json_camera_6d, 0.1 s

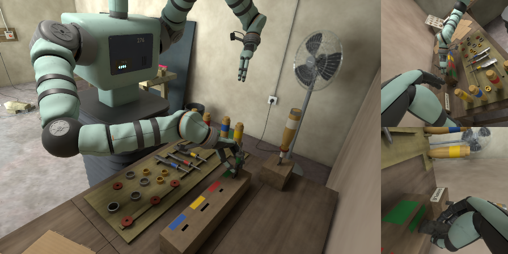R 137 118 633, 47 88 -1, 73 -38 57, 14, tips 13 23 104, 20 55 106, 5 46 102. L 199 -199 823, -5 88 48, 25 -45 85, 81, tips 13 10 103, 20 -89 104, 5 -89 105. Base. Camera 491, 5 -87 -48
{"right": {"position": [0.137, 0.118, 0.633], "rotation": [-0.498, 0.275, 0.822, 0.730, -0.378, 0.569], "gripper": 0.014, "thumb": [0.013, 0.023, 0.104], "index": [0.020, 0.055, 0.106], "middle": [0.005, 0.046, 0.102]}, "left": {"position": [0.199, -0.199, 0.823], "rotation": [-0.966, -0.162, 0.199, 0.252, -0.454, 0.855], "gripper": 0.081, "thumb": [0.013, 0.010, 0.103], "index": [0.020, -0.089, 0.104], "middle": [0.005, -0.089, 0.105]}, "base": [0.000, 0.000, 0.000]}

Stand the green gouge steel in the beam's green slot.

{"right": {"position": [0.136, 0.132, 0.640], "rotation": [-0.491, 0.270, 0.828, 0.734, -0.385, 0.560], "gripper": 0.001, "thumb": [0.016, 0.038, 0.100], "index": [0.018, 0.041, 0.101], "middle": [0.005, 0.045, 0.102]}, "left": {"position": [0.199, -0.199, 0.823], "rotation": [-0.966, -0.162, 0.199, 0.252, -0.453, 0.855], "gripper": 0.081, "thumb": [0.013, 0.010, 0.103], "index": [0.020, -0.089, 0.104], "middle": [0.005, -0.089, 0.105]}, "base": [0.000, 0.000, 0.000]}
